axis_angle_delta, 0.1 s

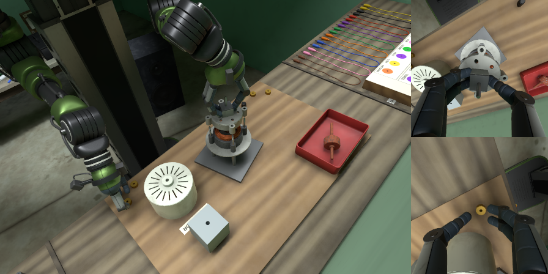R 401 -239 51, -1 0 -100, -93 36 1, 28, tips 0 -23 146, 12 22 147, -12 22 146. L 495 82 210, -1 -3 -100, 51 86 -3, 24, tips 0 20 144, 12 -21 146, -12 -21 146. Base. Camera 841 -254 658, -53 39 -75, 69 72 -11

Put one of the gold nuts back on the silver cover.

right position: 0.0 0.1 -2.0; rotation: -0.16 -0.99 0.02 0.1; gripper: 2.8; thumb: 0.0 0.1 -0.1; index: 0.0 0.1 0.0; middle: 0.0 0.0 0.0
left position: 0.0 0.0 -0.9; gripper: 0.9; thumb: 0.0 -2.2 -0.9; index: 0.0 2.1 -0.8; middle: 0.0 2.2 -0.9
base: 0.0 0.0 0.0
